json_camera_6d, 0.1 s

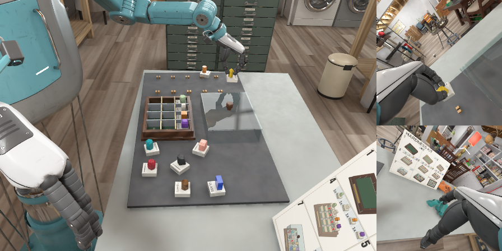R -158 98 339, -2 79 62, 85 34 -40, 96, tips 15 -12 123, 21 106 124, 4 106 125. L 155 -197 1028, -2 79 62, -100 2 -6, 11, tips 15 -35 123, 21 -60 125, 4 -61 125. Base. Camera 584, 2 -79 -62
{"right": {"position": [-0.158, 0.098, 0.339], "rotation": [0.518, -0.517, 0.681, 0.855, 0.336, -0.395], "gripper": 0.096, "thumb": [0.015, -0.012, 0.123], "index": [0.021, 0.106, 0.124], "middle": [0.004, 0.106, 0.125]}, "left": {"position": [0.155, -0.197, 1.028], "rotation": [0.061, 0.617, -0.785, -0.998, 0.023, -0.059], "gripper": 0.011, "thumb": [0.015, -0.035, 0.123], "index": [0.021, -0.060, 0.125], "middle": [0.004, -0.061, 0.125]}, "base": [0.000, 0.000, 0.000]}

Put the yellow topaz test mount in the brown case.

{"right": {"position": [-0.158, 0.098, 0.339], "rotation": [0.518, -0.517, 0.682, 0.855, 0.336, -0.395], "gripper": 0.096, "thumb": [0.015, -0.012, 0.123], "index": [0.021, 0.106, 0.124], "middle": [0.004, 0.106, 0.125]}, "left": {"position": [0.136, -0.183, 1.010], "rotation": [-0.228, 0.592, -0.773, -0.973, -0.161, 0.164], "gripper": 0.000, "thumb": [0.015, -0.042, 0.121], "index": [0.021, -0.054, 0.123], "middle": [0.004, -0.060, 0.124]}, "base": [0.000, 0.000, 0.000]}
